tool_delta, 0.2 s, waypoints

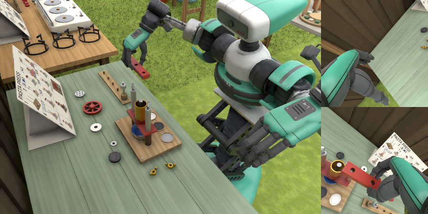R -79 527 831, 1 100 1, -86 1 -51, 25, tips 15 26 124, 23 65 125, 6 65 125, -10 42 56, -22 42 51. L 237 407 334, 0 100 0, 97 0 23, 96, tips 15 12 123, 21 -106 124, 4 -106 125, -13 -107 122, -28 -104 102. Base. Camera 1592, 2 67 74, 100 -3 0

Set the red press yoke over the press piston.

R555519498499500500485t501521494i499489497m499490496r500500500l501499501 L500502499500500500500 B500500500
